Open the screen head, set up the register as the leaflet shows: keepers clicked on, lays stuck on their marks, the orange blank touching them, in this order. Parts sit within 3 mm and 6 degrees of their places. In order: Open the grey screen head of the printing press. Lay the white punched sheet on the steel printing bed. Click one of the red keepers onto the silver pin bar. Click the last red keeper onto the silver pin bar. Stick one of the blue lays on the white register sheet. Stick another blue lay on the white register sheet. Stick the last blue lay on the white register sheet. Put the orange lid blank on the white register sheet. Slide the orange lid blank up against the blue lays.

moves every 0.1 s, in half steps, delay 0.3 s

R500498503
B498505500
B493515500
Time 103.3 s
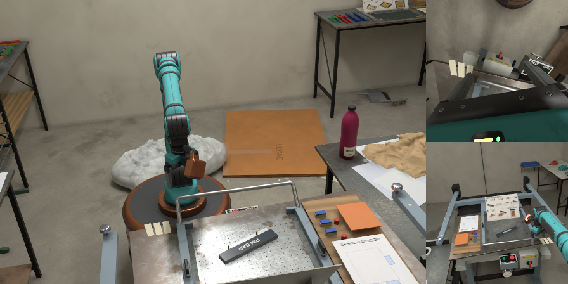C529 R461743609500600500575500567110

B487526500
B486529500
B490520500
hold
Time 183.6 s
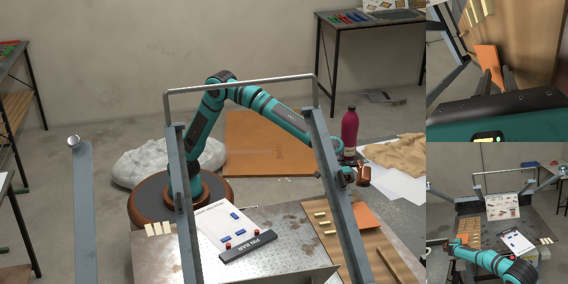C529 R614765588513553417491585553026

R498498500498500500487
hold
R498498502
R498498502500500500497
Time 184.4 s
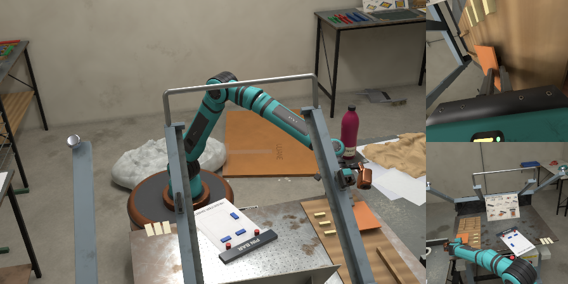C529 R614766586513552416491585552013

R499466496476500496495
R499462494476500496495
R499468494478500497500
R499478496
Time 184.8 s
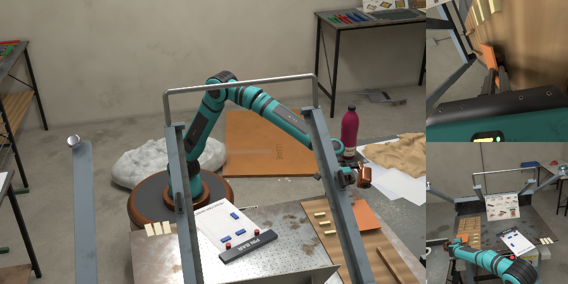C529 R614762585514545412493589545009

R498486500492500499500
hold
hold
hold
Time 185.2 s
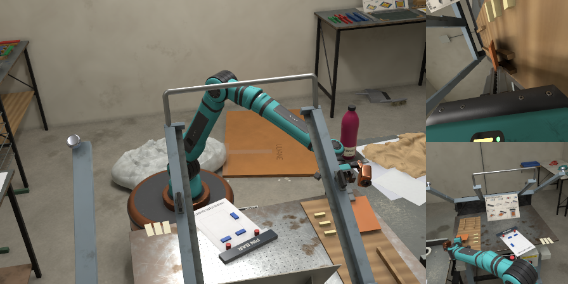C529 R614758584515535407494594534004

hold
R493476505
R486454512500498500500
R459438524504494501500
R429436534506490501500
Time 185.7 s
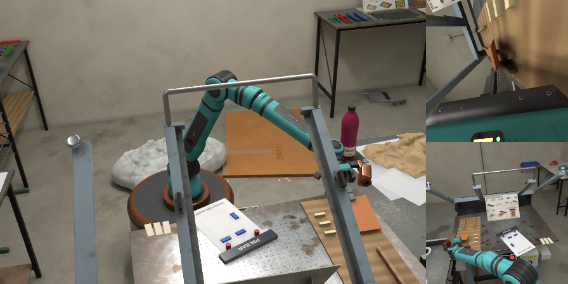C529 R614758585515534407494594534003

R391448541510486502500
R362458548511482504500
R344468550515480505500
R333474551515478506500
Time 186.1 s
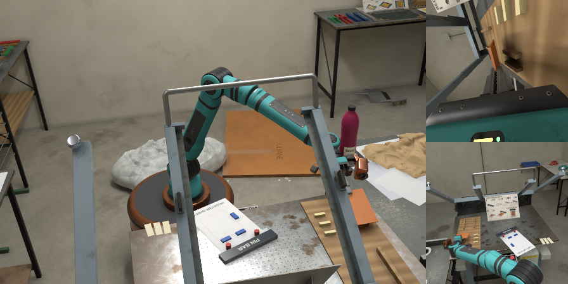C529 R610750587517535408493594535003

R330478546515480505500
R329482540513480504500
R326486532513482505500
R329490525511484504500
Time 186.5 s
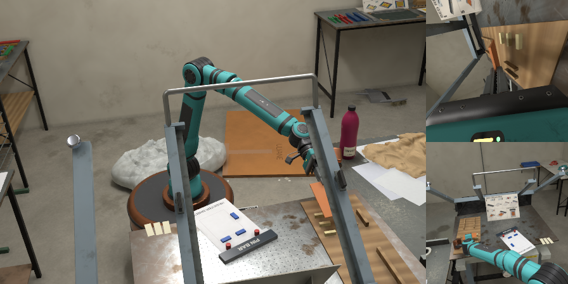C529 R587745595525542413487591540003

R340492519509486504500
R357494515509488504500
R371496512507490503500
R378496509508490502500
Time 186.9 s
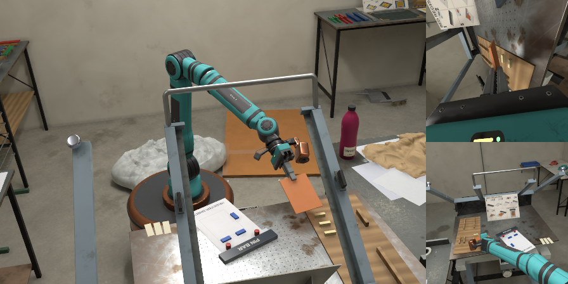C529 R560743600533549419480587545003

R379496508508490502500
R378496509507490504500
R371498509507490504500
R364500508505490503500
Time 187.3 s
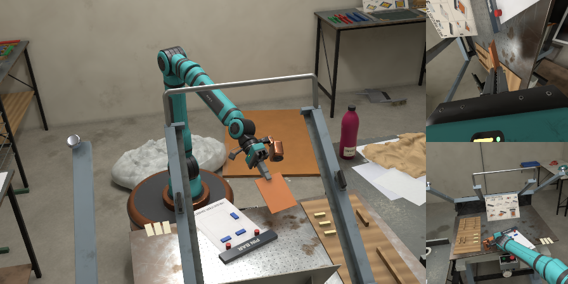C529 R538743602537553424476585547003

R351506503505490503500
R340514498503492502500
R338524490503494502500
R343530484
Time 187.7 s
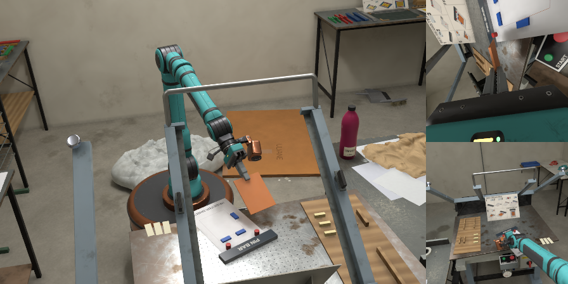C529 R518743603541557428472582549003

R367530483
R396526485
R433518491
hold
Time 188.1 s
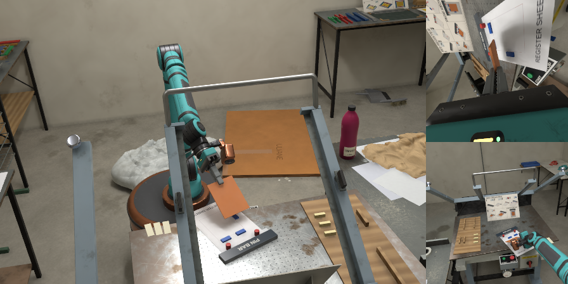C529 R490746602543558431469581550003

R486502500
hold
hold
hold
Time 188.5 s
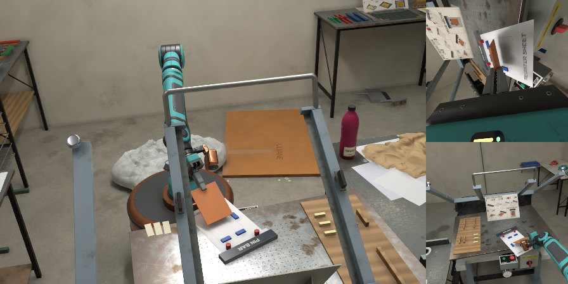C529 R480750600543559432469581550003

hold
hold
R502498504
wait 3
R501508503
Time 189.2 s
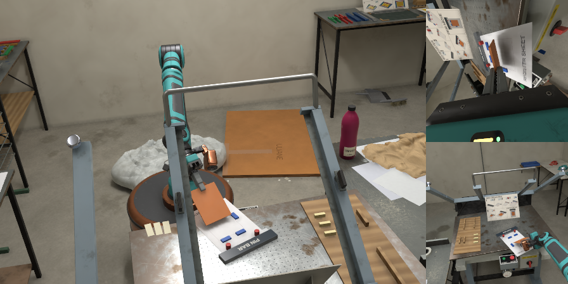C529 R479750600543559431469581550003

R500520504500500500504
R497532508
R495538511502500501506
R489544517505500503500
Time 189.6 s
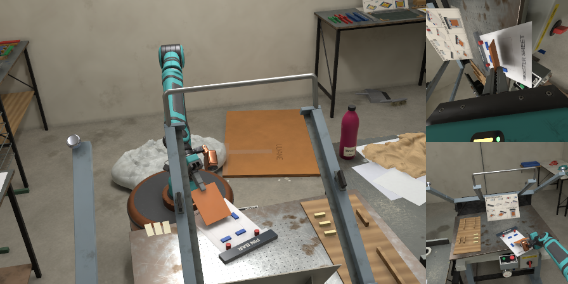C529 R480751600543559432469581550003

R486548522508500505504
R486554522510500506500
R489556521510500506504
R492554516510500506500
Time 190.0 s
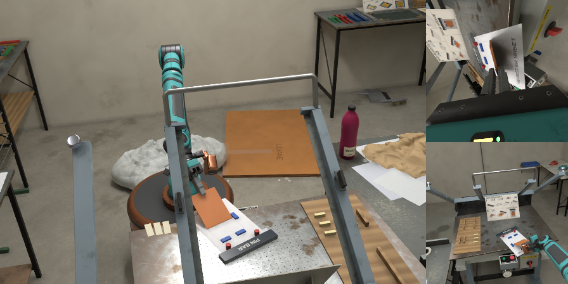C529 R479758602542561433468579552013

R494548513508500505503
R495542508507500504500
R497534505507500504503
R499530502
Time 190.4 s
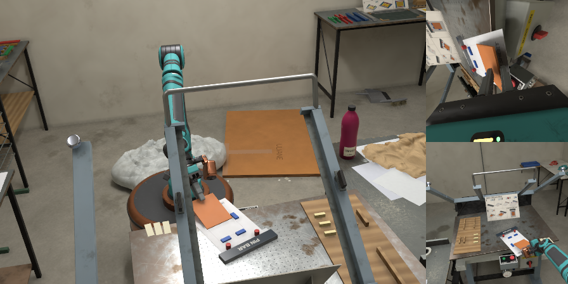C529 R477766604540565436465576555020

R502526501505500503500
hold
R501508503
hold
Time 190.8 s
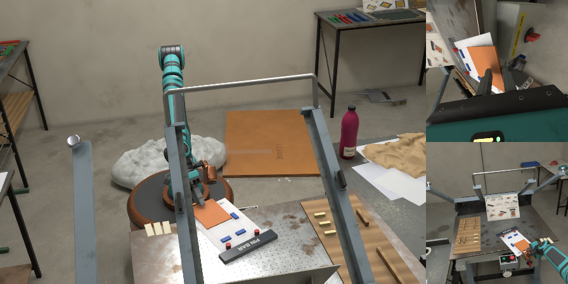C529 R477772605539568438464573558023

hold
hold
R499498502500500500508
hold
hold
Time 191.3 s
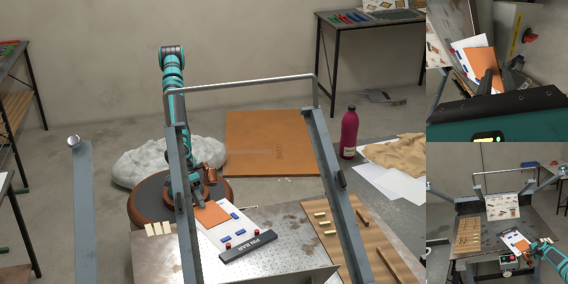C529 R477774605538569439463572559023

hold
R500494504
R493482515
R488468523502500501500
R488456523509498501500
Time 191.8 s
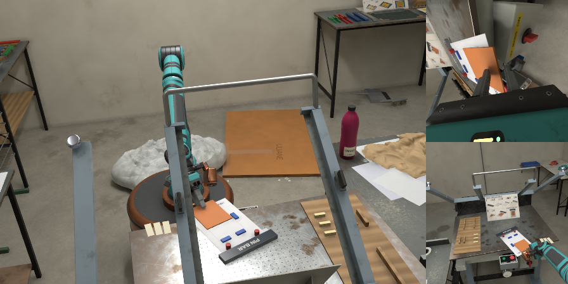C529 R477774605538569439463572559031

R494450513518496502500
R507448493532494501500
R517450475546492502504
R525462462560488506500
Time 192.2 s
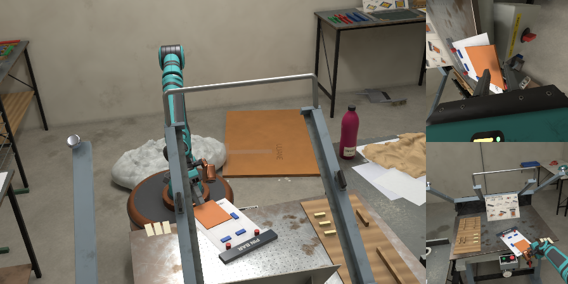C529 R475770607538570440463571559031

R532480454570486506506
R534498448577484507500
R536510449577486506504
R534516452571486505500
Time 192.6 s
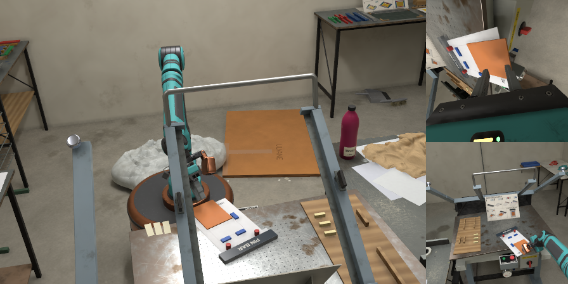C529 R478763605540581457460557571035

R530516459563488506500
R524512470551490504500
R518508478537492503500
R510502487522494502500
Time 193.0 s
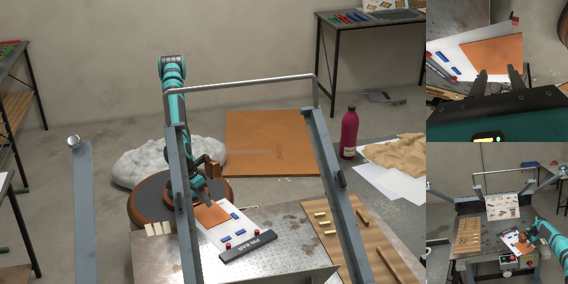C529 R483764596538592500451520585045

R505500496512496500505
hold
hold
R502498501500500500497
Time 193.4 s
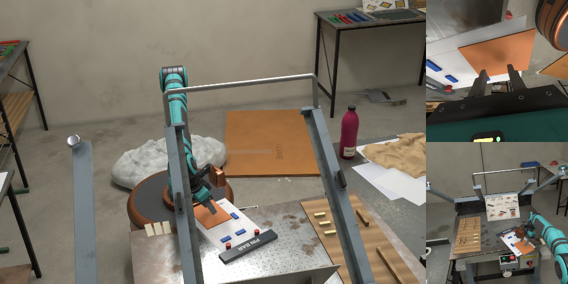C529 R486765592536591520448502585045

hold
hold
hold
hold
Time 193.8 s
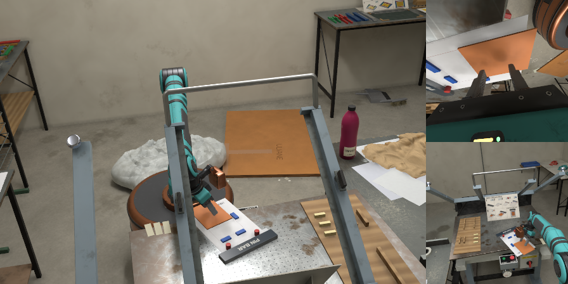C529 R486766592536591522447501585047

R501508503
R501520503
R501524503
R501522503
R501516503
R501512503
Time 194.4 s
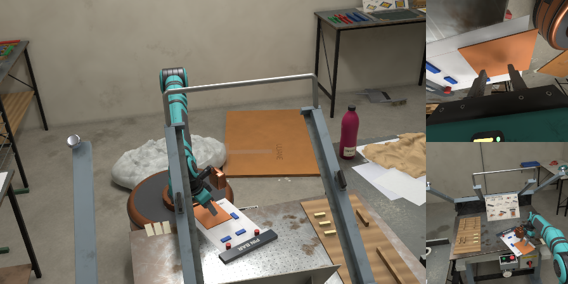C529 R486767592536591522447501585047

hold
R502502501
R510500492
R517500480
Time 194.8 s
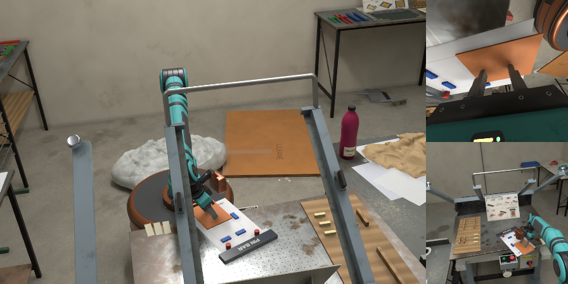C529 R486771592536591522447501585047

R525500468
R527500465
R529500461
R528500463
